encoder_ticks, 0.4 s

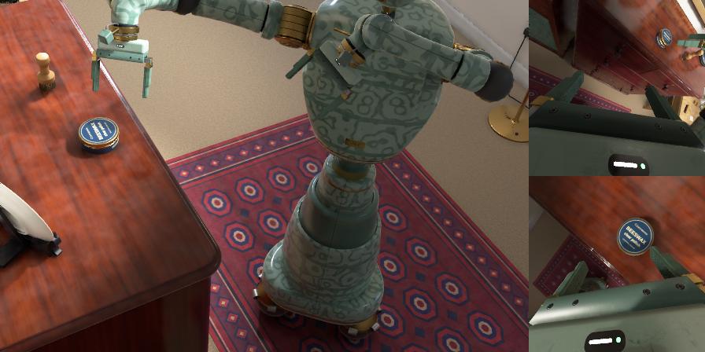R joints 140 75 -111 72 -114 108 135, 473 -566 135, 48 8 -87, 14 -99 -1, 110. L joints 124 10 -80 96 -106 78 -132, 403 -130 197, 40 -57 -72, -50 -79 34, 110. Torso joints 439. Camera 1661 29 1280, -66 -12 -74, -27 96 8
3645,2899,788,2870,746,3276,3585,110,3464,2163,1142,3135,842,2936,542,110,439

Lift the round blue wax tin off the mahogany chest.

3556,2942,823,2834,852,3094,3558,110,3353,2191,1133,3220,691,2739,608,110,439
